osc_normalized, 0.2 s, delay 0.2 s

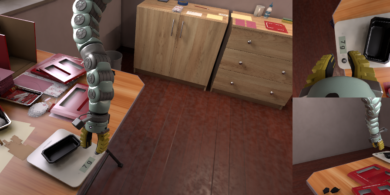R 408 289 824, 28 32 -90, 66 -75 -6, 33. Camera 489 740 1403, -39 -67 -63, -89 44 9

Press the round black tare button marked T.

[-0.018, 0.006, -0.054, 0.007, 0.002, 0.010, 1.00]
